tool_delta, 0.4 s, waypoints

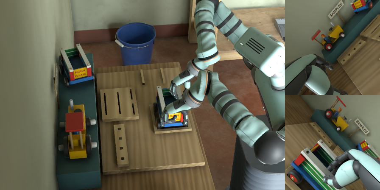R 137 1206 1356, -1 100 -1, -99 -1 -13, 11, tips 13 26 104, 17 49 106, 4 49 106. L 100 1127 1128, 1 100 0, 99 -1 12, 40, tips 13 -3 105, 13 -75 106, 6 -37 62. Base. Camera 1339, 0 66 75, 100 0 0

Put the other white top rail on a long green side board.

R500500505500500500489t500504499i500498499m500499499 L500500500t500500500i500500500m500500500 B500500500
